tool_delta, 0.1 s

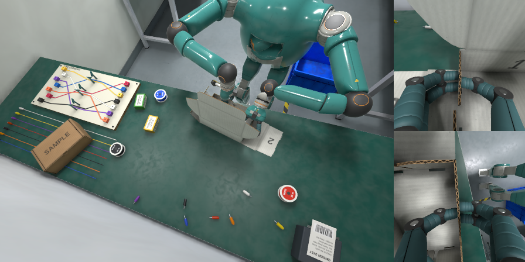R 62 784 484, 4 100 8, 53 -9 84, 0, tips 0 -9 129, 12 5 130, -12 6 130. L 127 798 304, -44 59 -68, -84 1 55, 0, tips 0 8 128, 12 -8 130, -12 -7 132. Base. Camera 824, -11 91 39, 99 12 0

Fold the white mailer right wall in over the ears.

R499499501500500500501t500507495i500494496m500493496 L493501506500503501500t500485490i500514492m500516489 B500500500
